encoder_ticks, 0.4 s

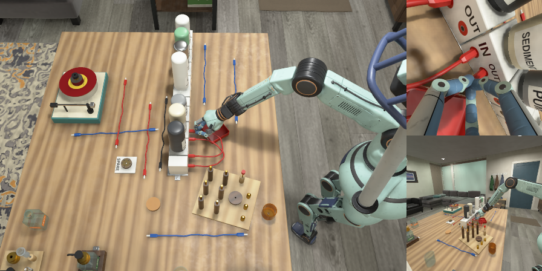R joints -25 58 80 -74 -15 111, 609 388 50, 43 53 -73, 90 -24 35, 0, tips 0 -9 146, -1 1 141, -12 0 143. Torso joints 285. Base. Camera -39 936 1469, 37 -34 -87, -68 -74 0
1759,2712,2960,1201,1874,3314,0,0,-9,146,-1,1,141,-12,0,143,285,0,0,2048

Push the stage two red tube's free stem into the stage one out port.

1759,2712,2965,1223,1870,3292,0,0,6,137,-3,-2,138,12,-4,129,285,0,0,2048
